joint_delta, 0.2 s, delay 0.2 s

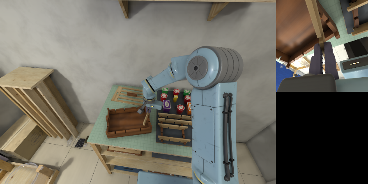R joints -8 32 22 111 -28 49 39, 479 196 166, -4 0 -100, -21 -98 1, 5. Torso joints 546. Camera 22 195 739, 73 10 -68, 13 -99 0

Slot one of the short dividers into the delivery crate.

R484535538441455551369496
